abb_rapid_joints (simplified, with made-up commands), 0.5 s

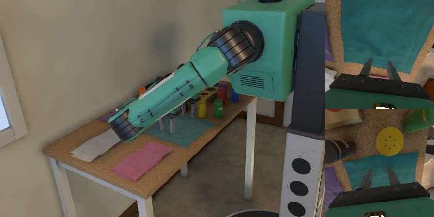R joints 51 31 -82 110 55 -89 -14, 453 -86 42, 0 0 -100, -100 0 0, 44. L joints 51 31 -81 110 54 -91 -14, 456 86 43, 1 1 -100, -100 -1 -1, 44. Torso joints 726. Base. Camera -359 1152 779, 56 -71 -43, -81 -58 -8
T_ROB_R: MoveAbsJ [51.3,31.4,-81.6,110.0,55.0,-89.1,-13.7], v10, fine, tool0;
T_ROB_R: g_MoveTo 43.8;
T_ROB_L: MoveAbsJ [50.5,30.9,-80.5,109.7,53.9,-90.5,-13.6], v10, fine, tool0;
T_ROB_L: g_MoveTo 43.8;
Set_torso [725.8];
Set_base [0.0,0.0,0.0];

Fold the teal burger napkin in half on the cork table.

T_ROB_R: MoveAbsJ [49.7,31.0,-83.2,107.9,52.9,-86.5,-14.2], v60, fine, tool0;
T_ROB_L: MoveAbsJ [48.6,30.6,-81.7,107.7,51.7,-88.0,-14.3], v60, fine, tool0;
